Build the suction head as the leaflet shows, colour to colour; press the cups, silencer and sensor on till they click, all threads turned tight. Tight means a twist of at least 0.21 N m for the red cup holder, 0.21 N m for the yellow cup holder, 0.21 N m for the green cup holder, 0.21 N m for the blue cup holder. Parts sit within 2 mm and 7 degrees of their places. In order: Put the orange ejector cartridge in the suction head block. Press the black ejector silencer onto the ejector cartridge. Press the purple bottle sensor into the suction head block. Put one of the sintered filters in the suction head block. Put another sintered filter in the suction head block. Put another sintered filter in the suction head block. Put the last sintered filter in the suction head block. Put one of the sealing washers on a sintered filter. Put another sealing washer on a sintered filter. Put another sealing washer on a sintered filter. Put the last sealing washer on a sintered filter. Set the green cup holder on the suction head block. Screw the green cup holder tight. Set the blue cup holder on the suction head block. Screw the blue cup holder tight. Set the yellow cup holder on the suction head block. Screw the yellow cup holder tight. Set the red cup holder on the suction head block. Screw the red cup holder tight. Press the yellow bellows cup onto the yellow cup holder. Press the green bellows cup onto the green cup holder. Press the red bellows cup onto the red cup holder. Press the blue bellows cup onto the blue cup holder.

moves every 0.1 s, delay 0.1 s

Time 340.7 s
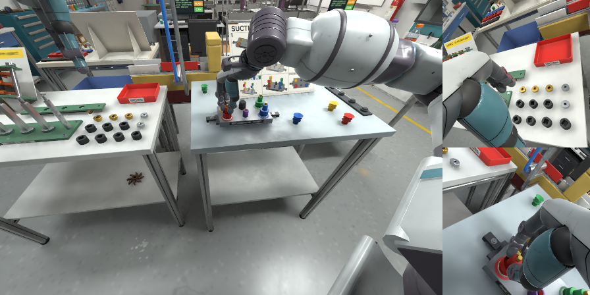C545 R507577376500600499469500595007t520544652i534572654m508570653e630539340 L418530353500600500561500421119t522514652i530370654m506370654e370511243

R498500500501548499500
R498500500501534498500t505518494i497490496
hold
hold
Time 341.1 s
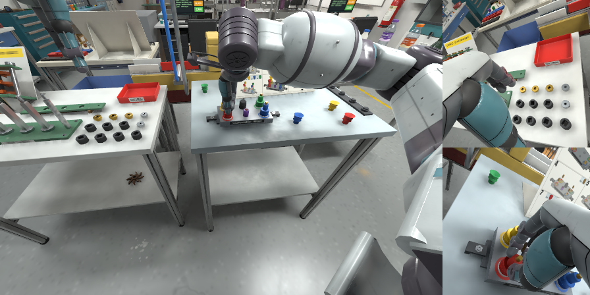C545 R507576376500600500515500599007t520544652i533572654m508570653e617540349 L418530353500600500561500421119t522514652i530370654m506370654e371511242

hold
Ri498489496
R500500501500500500500t503510497i499494498m500497499
R500500501500499500500t501502500i500499500m500499500
R500500500500498500500t500499500i500501500m500501500
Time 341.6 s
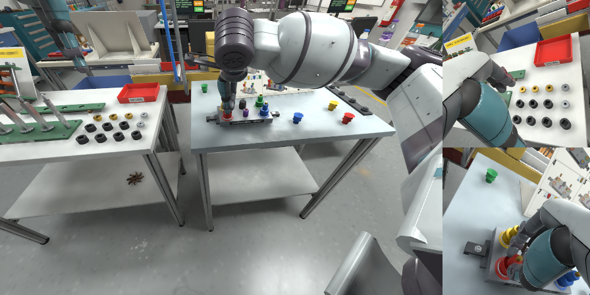C545 R507576376500600500515500599008t520543652i534573654m508570653e617540349 L418530353500600500561500421119t522514652i530370654m506370654e371511242

R499500500500497500500
R499500500500495500500i500501500m500501500
R500500500500492500500t500499500i500501500m500502500
R500500500500485500500t500497500i500504500m500505500
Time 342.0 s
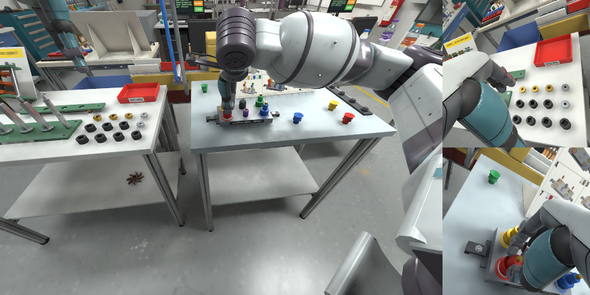C545 R507576376501600500509500600011t520541653i534574654m508571653e618540348 L418530353500600500561500421119t522514652i530370654m506370654e370511242

R500500500499472500500t500496500i499504500m500505500
R501500500499460500500t500498500m500504500
R502500501499453501500i500501500m500501500
R502499501500452502500t501500500m500502500
